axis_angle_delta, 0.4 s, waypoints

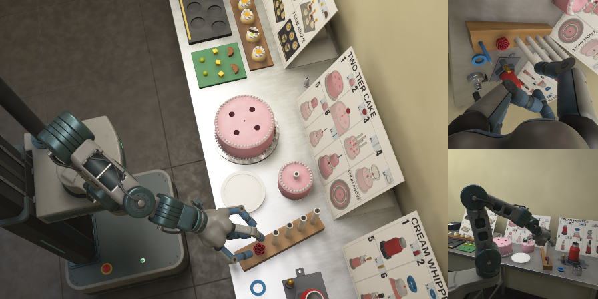R 507 -342 996, 69 -26 -67, 63 -24 74, 0, tips 0 28 121, 39 0 158, 0 39 158, -39 0 158. Base. Camera 471 -631 2286, 2 40 -92, 97 -21 -7

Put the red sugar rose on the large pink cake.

position: 2.0 -0.9 -10.6; rotation: 0.63 -0.08 -0.77 0.1; thumb: 0.0 0.0 0.0; index: 0.0 0.0 0.0; middle: 0.0 0.0 0.0; ring: 0.0 0.0 0.0
